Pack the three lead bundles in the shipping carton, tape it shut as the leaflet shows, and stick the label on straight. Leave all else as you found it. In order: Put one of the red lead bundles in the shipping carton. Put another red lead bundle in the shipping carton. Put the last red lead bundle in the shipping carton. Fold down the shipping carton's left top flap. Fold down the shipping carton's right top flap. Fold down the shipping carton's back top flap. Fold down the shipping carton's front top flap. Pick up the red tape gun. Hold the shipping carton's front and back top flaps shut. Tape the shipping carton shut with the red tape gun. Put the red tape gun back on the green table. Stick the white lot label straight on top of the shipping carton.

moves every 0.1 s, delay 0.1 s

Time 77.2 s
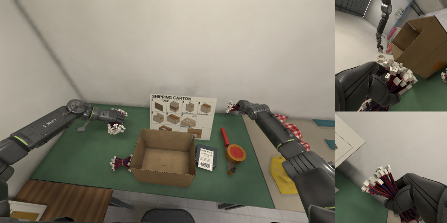C549 R611648385505596527516473595005t513528604i518546605m503546604r490556602l477571592e602596278 L442635349519595523402520494029t512484604i517441604m503445604r490440602l477437591e387582272

Rt499499500 L564475469
Rt499499500i500499499 L565479469498501497500
Rt499499500m500501500 L567482469
Ri500501500l500499500 L568485470497501498500
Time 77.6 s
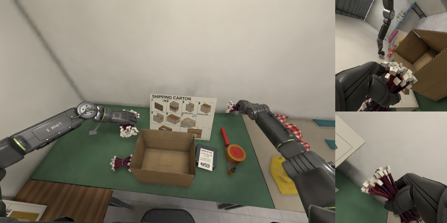C549 R611648385505596527516473595008t513525604i518546605m503547605r490556602l477571592e602596278 L459629341520595522403522494029t512484604i518441604m503445604r490440602l477437591e386580272

L568488469496502499500
L568491469495503500500
Rt500502500i500499500 L568495470495504500500
L568499471494505500500
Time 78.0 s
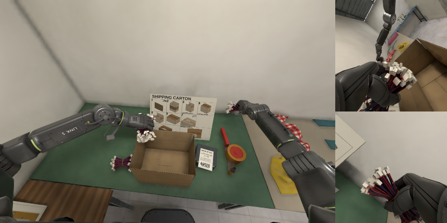C549 R611648385505596527516473595010t512525604i518547605m503547605r490556602l477571592e602596278 L481625331521596517403522495029t512484604i518441604m503445604r490440602l477437591e390582277

L567503471493506499500
L563508473492508499500
Rt499501500 L558513475492510498500
L550516479492511498500
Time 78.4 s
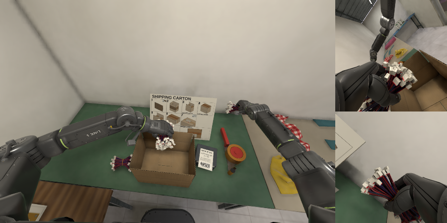C549 R611648385505596527516473595010t512525604i518547605m503547605r490556602l477571592e602596278 L501626322522597508402522500028t512484604i518441604m503445604r490440602l477437591e401588287

L540516483493511498500
Rt500500499i500500501 L526512488495508499500e524508511
Lt500482496l496505500
hold
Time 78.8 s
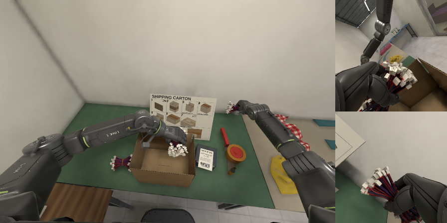C549 R611648385505596527516473595011t512524604i518547606m503547605r490556602l477571592e602596278 L514631317524597498403524509028t512484604i518441604m503445604r490440602l477437591e413594292

Rt501501500i500500499
hold
hold
Rt500503500i500499500
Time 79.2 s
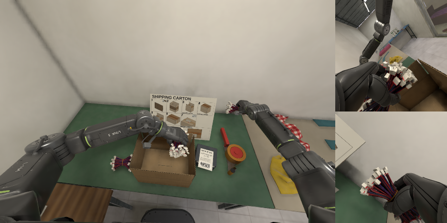C549 R611648385505596527516473595011t513523604i518548605m503547605r490556602l477571592e602596278 L515631317524597498403524510029t513484604i518441604m503445604r490440602l477437591e414594293

Rt500504499i500497499m500499500
Rt500505499
Rt500503499i500498499l500499500 L498500499
Rt500502500i500499500
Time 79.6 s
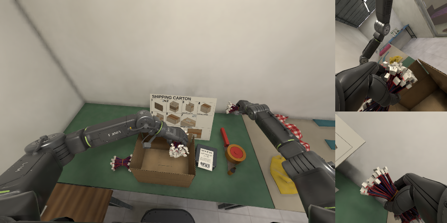C549 R611648385505596527516473595009t513525604i518547605m503547605r490556602l477571592e602596278 L514631317524597498403524510029t513484604i518441604m503445604r490440602l477437591e414594293

Rt499501500m500501500
Ri499500500
hold
Rt500501500
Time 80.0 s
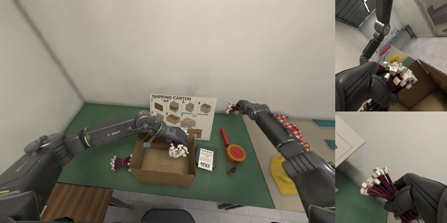C549 R611648385505596527516473595011t512524604i517548605m503547605r490556602l477570591e602596278 L514631317524597498403524510029t513484604i518441604m503445604r490440602l477437591e414593293

Ri501500500 L500501498e498490506
Le496471517
L500500498e496453526
Rt500501500 Le499441530
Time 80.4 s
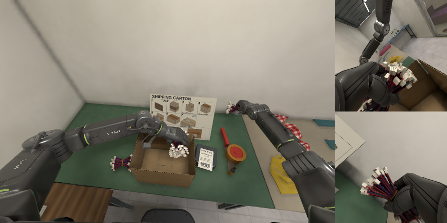C549 R611648385505596527516473595011t512524605i518548605m503547605r490556602l477570591e602596278 L514631317524597498403524510029t513484604i518441604m503445604r490440602l477437591e413591294

L499499499500500499500e504438529
Le511438527
Le515442523
Le518448519
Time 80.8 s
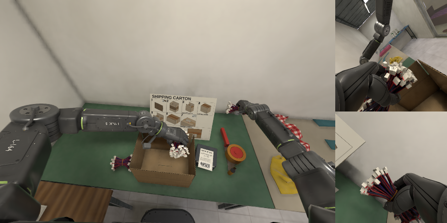C549 R611648385505596527516473595012t512523605i518548605m503547605r490556602l477570591e602596278 L515631316525597498404525510028t513484604i518441604m503445604r490440602l477437591e413572303

Le519455515
Le519463512
L499501500500500501500e516471509
Re500500501 Le515478506
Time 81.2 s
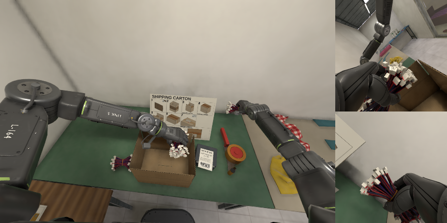C549 R611648385505596527516473595012t512523605i518548605m503547605r490556602l477570591e602596278 L514631316525597498404525510028t513484604i518441604m503445604r490440602l477437591e419557309

Re500499502 Le513482505
Re500499502 Le512484504
Le510485503
Le511487503
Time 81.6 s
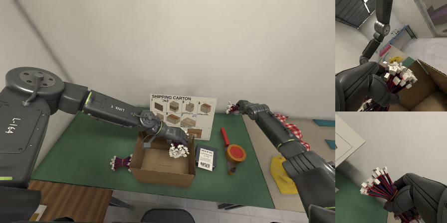C549 R611648385505596527516473595012t512523605i518548605m503547605r490556602l477570591e602596278 L514631317524597498404524510028t513484604i518441604m503445604r490440602l477437591e423550310

hold
hold
hold
hold
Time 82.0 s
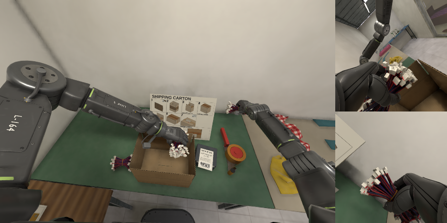C549 R611648385505596527516473595012t512523605i518548605m503547605r490556602l477570591e602595278 L514631317524597498403524510028t513484604i518441604m503445604r490440602l477437591e426547311

L499500499
hold
L499502499
L501513499500500502500
L504527500500500503500
L506542500501500505500
